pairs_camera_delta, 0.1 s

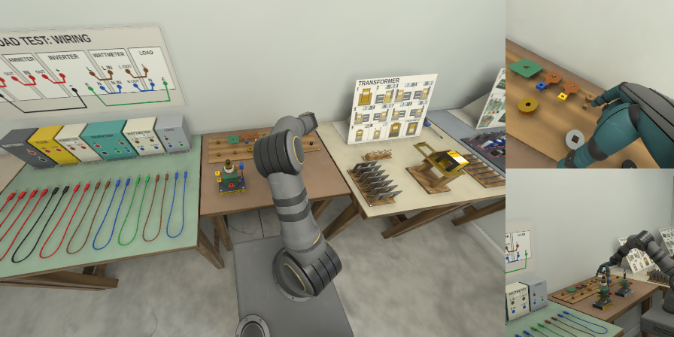R 94 -130 784, -39 61 69, -12 -78 62, 57, tips 13 -8 104, 13 87 104, 5 37 62. Base. Head -10 52. Camera 613, 0 -61 -79

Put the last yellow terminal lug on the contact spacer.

position x=-43 y=-29 z=+47 rotation rx=+0.3 ry=-0.7 rz=-0.7 grip=-1 thumb thumb_x=+0 thumb_y=+0 thumb_z=+0 index index_x=+0 index_y=+0 index_z=+0 middle middle_x=+0 middle_y=+0 middle_z=+0 | base forward=+0 left=+0 turn_left=+0.0
